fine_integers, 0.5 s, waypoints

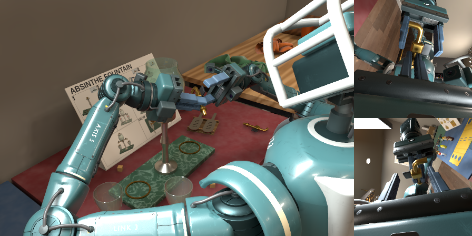R 337 59 355, -17 98 10, 42 17 -89, 62. L 322 82 341, -30 -90 -31, -41 -17 89, 7. Base. Camera -198 539 709, 69 -52 -51, -61 -80 -1
33703,5893,35489,-13986,-4588,-2364,6199,32151,8202,34117,17830,-6200,143,745,0,0,0

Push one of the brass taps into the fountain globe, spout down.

33702,5874,35487,-14000,-4552,-2277,0,32188,8269,34135,17827,-6200,147,0,-38,11,2
